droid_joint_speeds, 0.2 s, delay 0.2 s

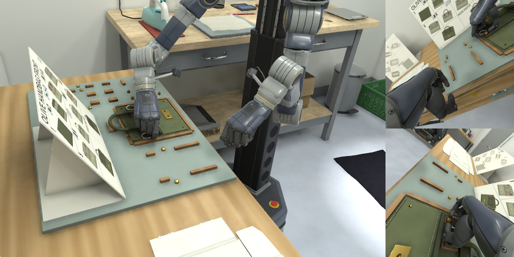R joints 18 44 -57 82 46 -70 -16, 519 17 20, 1 0 -100, 53 85 0, 9, tips 18 29 106, 18 61 108, 7 45 62, -10 43 56, -22 42 51. L joints 37 14 -14 119 26 -101 -26, 422 274 72, 0 0 -100, -96 26 -1, 11, tips 18 -29 106, 17 -66 108, 6 -44 74, -9 -40 66, -21 -39 59. Torso joints 554. Base. Camera 1077 736 640, -60 -58 -55, -72 70 4

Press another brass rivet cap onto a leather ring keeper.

[0.29, -0.14, 0.00, 0.44, -0.18, -0.22, 0.20, 0.90, 0.000, 0.000, 0.000, 0.000, 0.000, 0.000, 0.000, 0.000, 0.000, 0.000, 0.000, 0.000, 0.000, 0.000, 0.000, -0.27, 0.38, -0.08, -0.69, -0.01, 0.42, 0.13, 0.88, 0.000, 0.000, 0.000, 0.000, 0.000, 0.000, 0.000, 0.000, 0.000, 0.000, 0.000, 0.000, 0.000, 0.000, 0.000, 0.000, 0.000, 0.000, 0.00]
